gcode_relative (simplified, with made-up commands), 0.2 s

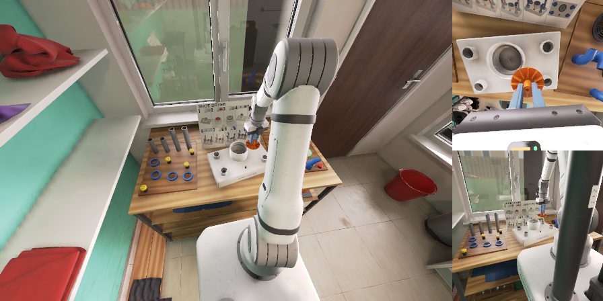R 533 -124 217, 0 0 -100, 18 -98 0, 17. Base. Head -12 49. Camera 0 134 790, 65 -13 -75, -20 -98 0

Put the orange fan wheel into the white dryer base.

G91 G1 X18.2 Y35.2 Z0.5 A0.1 B0.0 C-0.9 S7.5
